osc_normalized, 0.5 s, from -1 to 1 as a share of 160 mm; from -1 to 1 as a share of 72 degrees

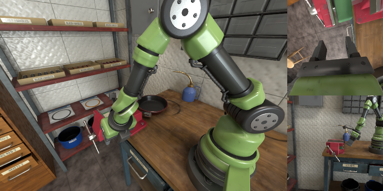R 308 167 119, 43 -2 -90, -23 -97 -8, 55. Camera 58 310 432, 56 -67 -49, -77 -64 0

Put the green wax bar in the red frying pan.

[0.090, -0.166, -0.128, -0.051, -0.078, 0.050, -0.17]
